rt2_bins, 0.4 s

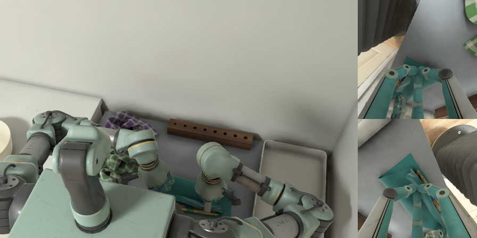R 359 -180 43, 3 0 -100, -51 86 -2, 6, tips 0 -11 147, 9 5 147, -10 5 147. L 355 -26 48, 0 -20 -98, 49 86 -17, 0, tips 0 9 143, 8 -3 143, -6 -2 143. Camera -302 -239 1205, 63 15 -76, 24 -97 0

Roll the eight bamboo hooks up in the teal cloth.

0 129 128 131 128 128 128 225 128 125 128 130 129 128 125 130 128 132 128 137 128 128 128 226 128 128 128 128 128 128 128 128 128
